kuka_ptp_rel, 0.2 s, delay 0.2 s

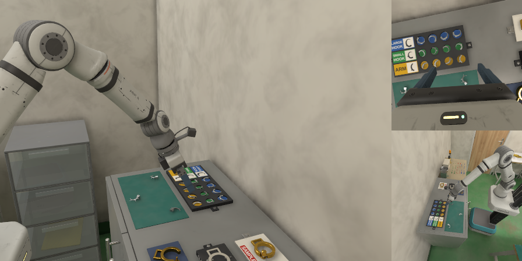R joints -34 36 100 -29 24 -127, 613 316 96, 43 5 -90, 9 -100 -1, 102. Torso joints 565. Base. Camera 449 -590 599, 20 92 -34, 98 -20 2

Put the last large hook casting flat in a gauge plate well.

GRIP(110.0)
